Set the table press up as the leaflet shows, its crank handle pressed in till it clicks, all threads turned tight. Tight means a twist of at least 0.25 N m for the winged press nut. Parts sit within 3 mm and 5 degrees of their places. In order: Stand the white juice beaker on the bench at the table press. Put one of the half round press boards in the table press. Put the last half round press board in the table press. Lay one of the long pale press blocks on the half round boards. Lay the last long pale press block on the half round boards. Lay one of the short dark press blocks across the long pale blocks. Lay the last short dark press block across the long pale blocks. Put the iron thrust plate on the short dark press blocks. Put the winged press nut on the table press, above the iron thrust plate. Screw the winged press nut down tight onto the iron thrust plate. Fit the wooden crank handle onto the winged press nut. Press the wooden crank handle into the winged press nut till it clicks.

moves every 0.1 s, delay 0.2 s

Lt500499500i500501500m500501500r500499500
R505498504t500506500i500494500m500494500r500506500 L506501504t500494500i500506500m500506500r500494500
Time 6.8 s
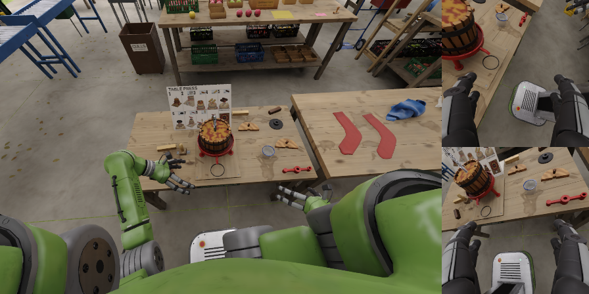C557 R576663300472571565595531507126t518426647i518574647m482574647r482426647e519630247 L461663318568572512540476412126t518574647i518426647m482426647r482574647e450626241

R513495512t500512500i500489500m500489500r500511500 L514503512t500488500i500512500m500512500r500488500
R523491522t500511500i500489500m500489500r500511500 L522504519t500489500i500512500m500512500r500488500
R532488531t500509499i500490499m500490499r500510499 L526505523t500491500i500511500m500511500r500489500
R536486535t500506500i500489500m500489500r500511500 L527505523t500494500i500504500m500504500r500496500
R537486536t500505500i500489500m500489500r500511500 L525504521t500495500i500504500m500504500r500496500
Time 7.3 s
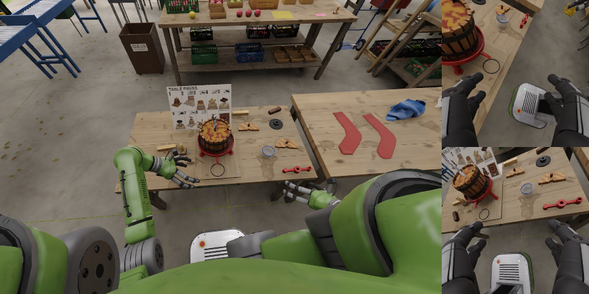C557 R584659308472571565595531507106t518439647i518561647m482561647r482439647e530632247 L469664325568572511540476412105t518561647i518440647m482440647r482560647e449628245

R537485536t500505500i500488500m500488500r500512500 L517503515t500497502i500515501m500515501r500485501
R537485535t500507500i500489500m500489500r500511500 L508501506t500504500i500502500m500502500r500498500
R533486531t500508500i500489500m500489500r500511500 L501500500t500500499
R526488525t500508500i500488500m500488500r500512500
R517492515t500508500i500488500m500488500r500512500
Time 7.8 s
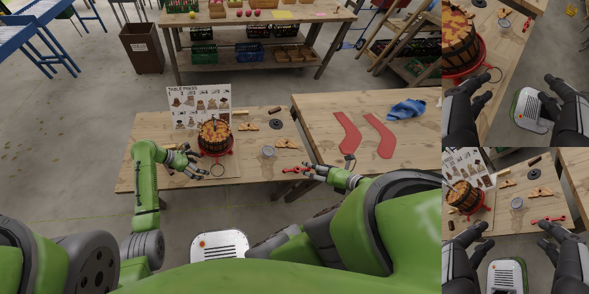C557 R602653326471571564595532507079t518449647i518544647m482544647r482456647e554633254 L476666331568573511540476412096t518558647i518447647m482447647r482553647e448629249

Rt500509500i500488500m500488500r500512500
Rt500509500i500495500m500495500r500505500
Rt500511500i500495500m500495500r500505500
R499499499t500511500
Rt500508498i500484496m500484496r500516496
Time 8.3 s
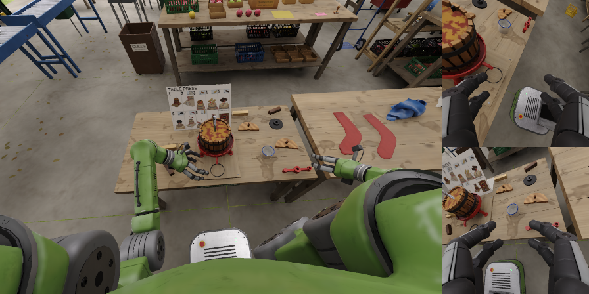C557 R606651331472571565595531507052t518463647i518531647m482531647r482469647e559632257 L475666331568572512541476412096t518556646i518444647m482444647r482556647e448629249

R500499499t500502500i500499500m500499500r500501500
Rt500505499i500495499m500495499r500505499 L499499498
Rt500501501i500507502m500507502r500493502
hold
hold
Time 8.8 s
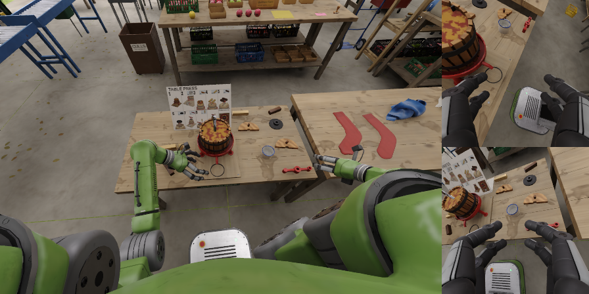C557 R606651331472571565595531507035t518473646i518524646m482524646r482476646e559632257 L475666331568572512541476412096t518556646i518444647m482444647r482556647e448629248

Ri500502500m500502500r500498500 B500499501
B499494505
B497486513
B494475523
B492465532
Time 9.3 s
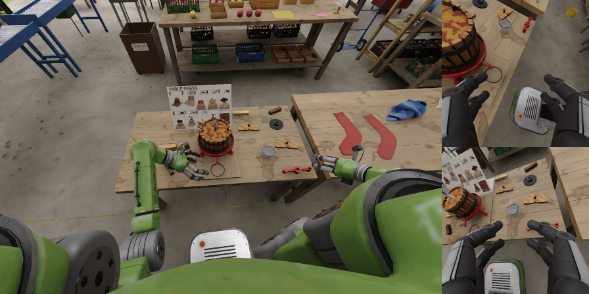C557 R607650331472571565595531507041t518472647i518528647m482528647r482472647e561632257 L476666331568572512540476412096t518556646i518444647m482444647r482556647e450629248

B491456539
B490449546
B490443551
B489439555
B489437557
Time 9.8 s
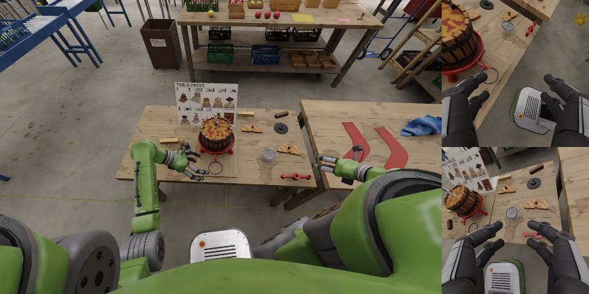C557 R607651331472571565595531507041t518472647i518529647m482529647r482471647e559632258 L476666331568572512540476412096t518556646i518444647m482444647r482556647e448629249

B489436558
B489437557
L500500500 B489440555
B490445551
B491450545
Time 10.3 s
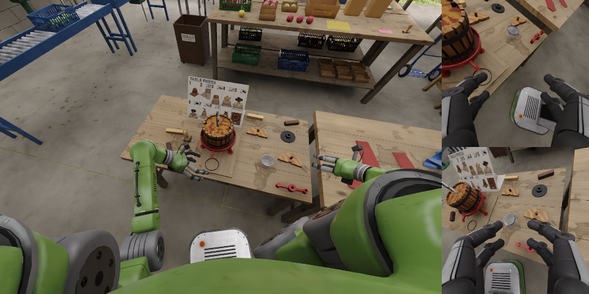C557 R606651331472571565595531507041t518472647i518529647m482529647r482471647e559632258 L475666331568572512541476412096t518556646i518444647m482444647r482556647e448629249

B492458538
B493467530
B495476522
B497486513
hold
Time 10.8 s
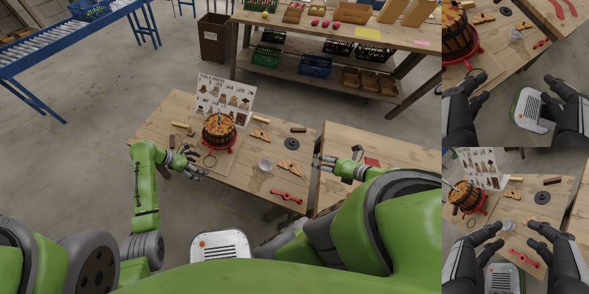C557 R605651331472571565595531507041t518472647i518529647m482529647r482471647e557632257 L474666331568573512541476412096t518556646i518444647m482444647r482556647e447629248

hold
hold
hold
hold
hold
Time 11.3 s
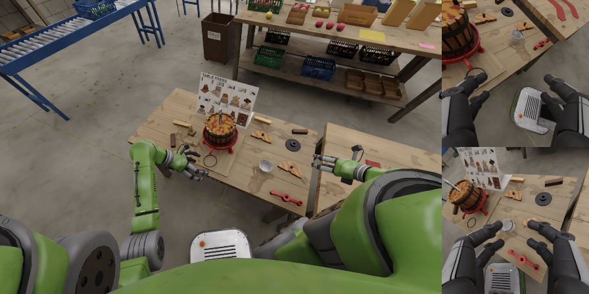C557 R607651331472571565595531507041t518472647i518529647m482529647r482471647e560632257 L476666331568572512540476412096t518556646i518444647m482444647r482556647e449629248

hold
hold
hold
hold
R499500499 L499501499
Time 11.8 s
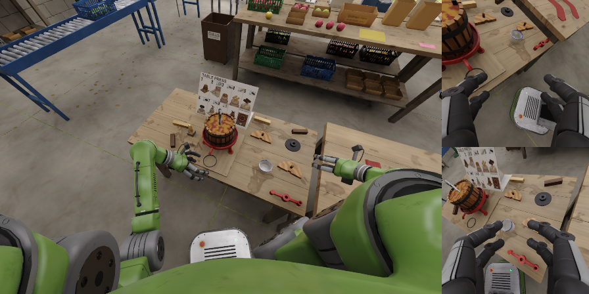C557 R606651331472571565595531507041t518472647i518529647m482529647r482471647e559632257 L475666331568572512541476412096t518556646i518444647m482444647r482556647e448629248

R500505499e500505500 L500505499e500505500
R500511499e500512500 L500511499e500512500
R500518499e500519500 L500518499e500519500
R499523499e499522500 L499523499e500522500
R499526499e499524499 L499527499e500524499
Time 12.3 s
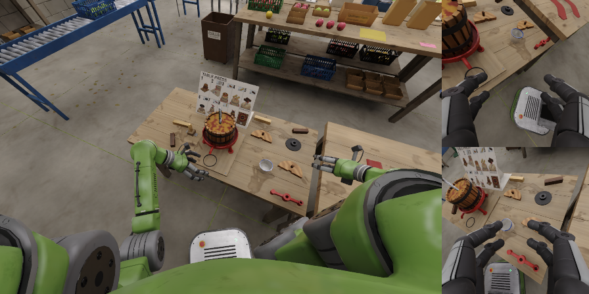C557 R606651331472571565595531507041t518472647i518529647m482529647r482471647e559632257 L475666331568572512541476412096t518556646i518444647m482444647r482556647e448629249

R499526499e499524500 L499526499e500524500
R500525499e500524500 L500525499e500524500
R500523499e500524500 L500522499e500523500
R500521499e500524500 L500522499e500524500
R499522499e500524500 L499523499e500524500
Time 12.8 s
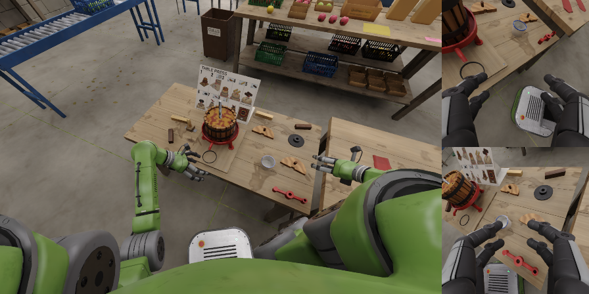C557 R607653331472571565595531507041t518472647i518529647m482529647r482471647e559632257 L475668331568572512540476412096t518556646i518444647m482444647r482556647e448629248

R499522499e500524500 L499523499e500524500
R499523499e500524500 L499523499e500524500
R500523499e500524500 L500523499e500524500
R500523499e500524500 L500523499e500524500
R500523499e500524500 L500523499e500524500
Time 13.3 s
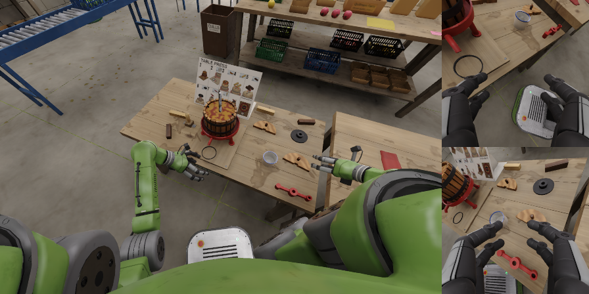C557 R606652331472571565595531507041t518472647i518529647m482529647r482471647e559632257 L475667331568572512541476412096t518556646i518444647m482444647r482556647e448629248

R499521499e500523500 L500521499e500523500
R499516499e501521500 L499516499e500521500
R500508499e501513501 L499509499e500514500
hold
hold
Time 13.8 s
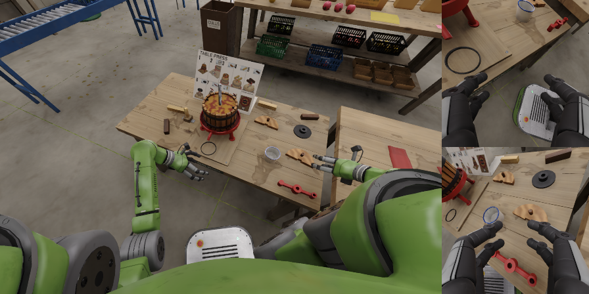C557 R606651331472571565595531507041t518472647i518529647m482529647r482471647e559632257 L475666331568572512541476412096t518556646i518444647m482444647r482556647e448629248

R499500498
hold
hold
R501504508495504498500 L511500502501500500500
R502509517489508496500 L524499506502500500500
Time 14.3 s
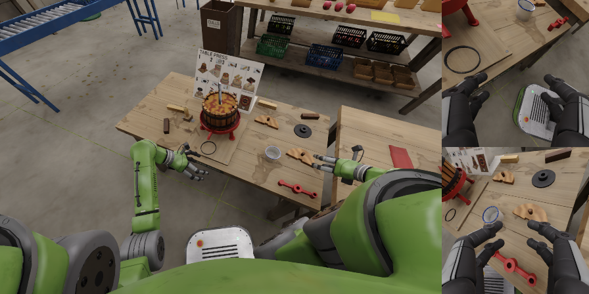C557 R606651331472571565595531507041t518472647i518529647m482529647r482471647e559632257 L475666331568572512541476412096t518556646i518444647m482444647r482556647e448629249

R504513527482512494500 L539499510504499499500
R505517533478515493500 L549499514505499498500
R506519538476517494500 L554500515505499498500
R506520538475517495500 L555499515506499499500
R506519538475517496500 L555499514506499499500
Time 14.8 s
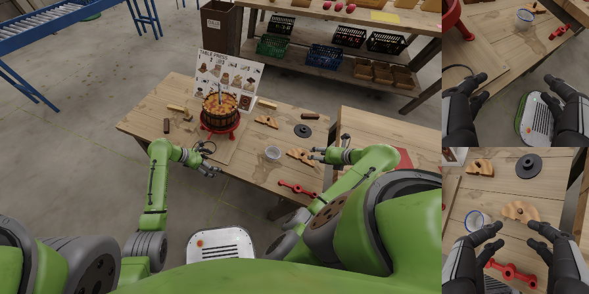C557 R609659344490590543596520479041t518472647i518529647m482529647r482471647e564630267 L495666337569571516541481411096t518556646i518444647m482444647r482556647e450631250

R506518537476517498500 L555498514506499498500
R505516532479515499500 L555498514506498498500
R504512525483512500500 L555499515506498498500
R502508516488508500500 L555498515506499498500
R501503508494505500500 L555498514506499498500
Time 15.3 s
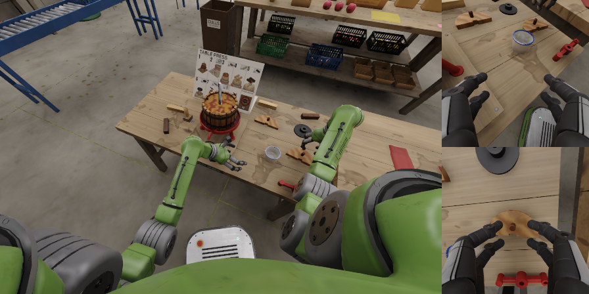C557 R612669360500600506586503450041t518472647i518529647m482529647r482471647e573619291 L523666345569568524543489410096t518556646i518444647m482444647r482556647e455631257

R500501502498502499500 L554498514506499498500
L554498514505499498500
R499499499500500500500 L554498514505499498500
L553499514506499498500
L546499512505499498500
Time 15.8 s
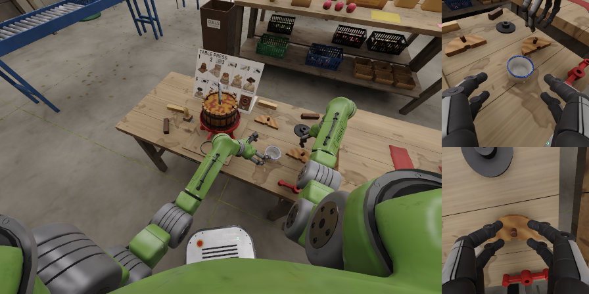C557 R613670363500600500584500446041t518472647i518529647m482529647r482471647e574616296 L551665353571564531543495410096t518556646i518444647m482444647r482556647e467629268

L535498509504499499500
L522498506503499499500
L512499502
L504499500
hold
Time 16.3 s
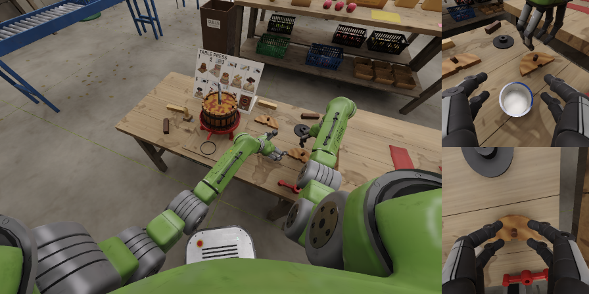C557 R612670362500600500584500446041t518472647i518529647m482529647r482471647e573616296 L568665358571560535544500410096t518556646i518444647m482444647r482556647e476625274

hold
hold
hold
R499498498
hold
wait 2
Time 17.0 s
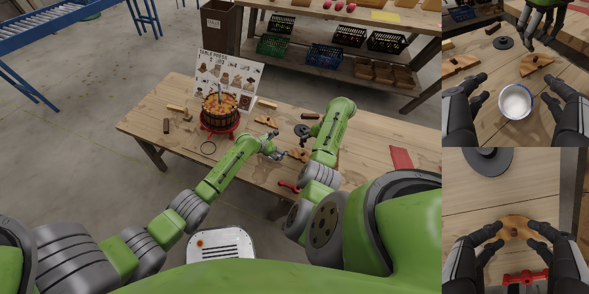C557 R612670362500600500584500446041t518472647i518529647m482529647r482471647e574616296 L568665358571560536545500410096t518556646i518444647m482444647r482556647e476625274

L498499498
L497500497
L497506498
L499514499
L501520500
L502521500
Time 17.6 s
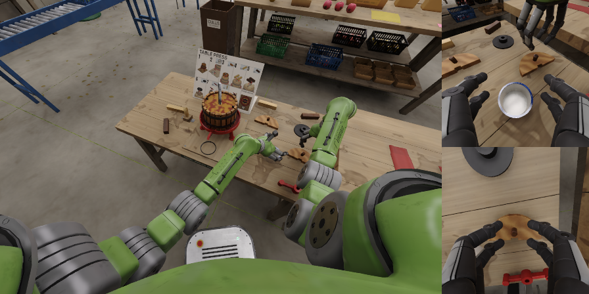C557 R612670362500600500584500446041t518472647i518529647m482529647r482471647e574616296 L567667358571560536545500410096t518556646i518444647m482444647r482556647e476626274

L502519500
L502516500
L501511499
L500507499
hold
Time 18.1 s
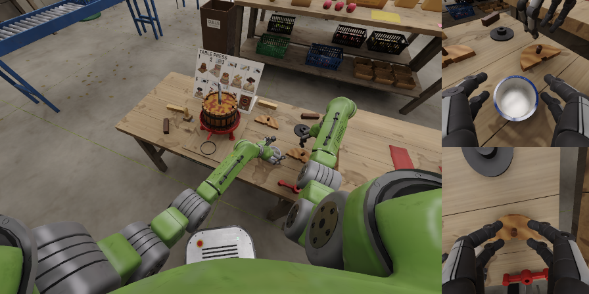C557 R612670362500600500584500446041t518472647i518529647m482529647r482471647e574616296 L569677358571560536545500410096t518556646i518444647m482444647r482556647e477627275

hold
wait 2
L499500499t500496500i500502500m500502500r500498500
Lt500491500i500507500m500507500r500493500
Lt500488500i500511500m500511500r500489500
Lt500491500i500511500m500511500r500489500
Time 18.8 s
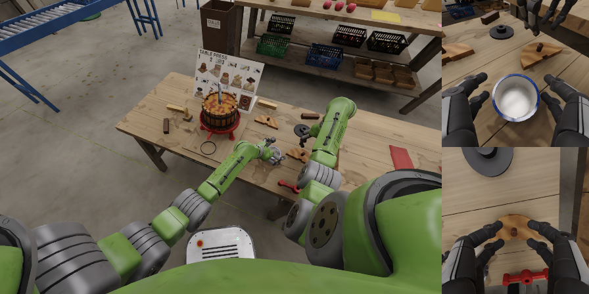C557 R612670362500600500584500446041t518472647i518529647m482529647r482471647e574616296 L569678358571560536545500410093t518554646i518445647m482445647r482555647e477627275

Lt500494500i500511500m500511500r500489500
Lt500497500i500504500m500504500r500496500
Lt500496500i500505500m500499500r500502500
Lt500495500i500504500m500499500
Lt500501500i500508499m500508499r500492499
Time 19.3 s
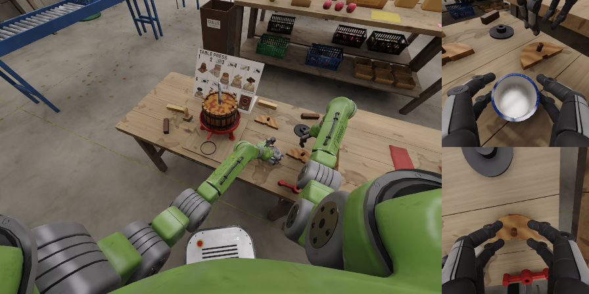C557 R612670362500600500584500446041t518472647i518529647m482529647r482471647e574616296 L569678358571560536545500410068t518542646i518459647m482456647r482544647e477627275

Lt500498500i500512499m500514499r500485499
L500497498t500498500m500514499r500485499
L500495499i500507499
L499489499
L497483499
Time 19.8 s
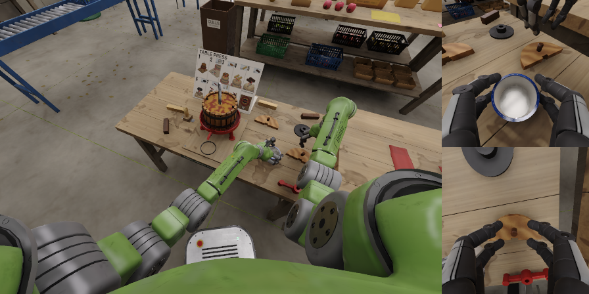C557 R612670362500600500584500446041t518472647i518529647m482529647r482471647e574616296 L569678358571560536545500410051t518538646i518471646m482457647r482543647e477627275

L488479496500498499500
L476479493500497499500
L459484490500495500500
L447490489500494500500e469515471
L442496487500494500500e467516468
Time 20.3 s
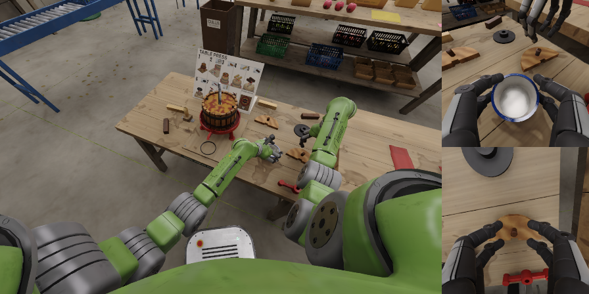C557 R612670362500600500584500446041t518472647i518529647m482529647r482471647e573616296 L562669356571560538547500412049t518537646i518473645m482457647r482543647e470629269

L441499486500494500500
L441500487500494500500
L441501487500494500500
L441500490500494500500
L440500493500494500500
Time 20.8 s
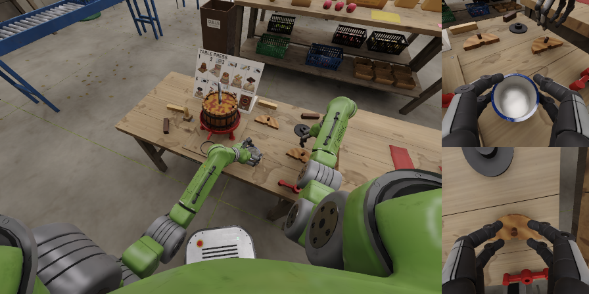C557 R612669362500600500584500446041t518472647i518529647m482529647r482471647e574616296 L534668350566560545556500417049t518537646i518473645m482457647r482543647e455634252

L439501498500494500500
L439501502501493500500
L440500507501493500500
L441501510500493500500
L441501513500494500500
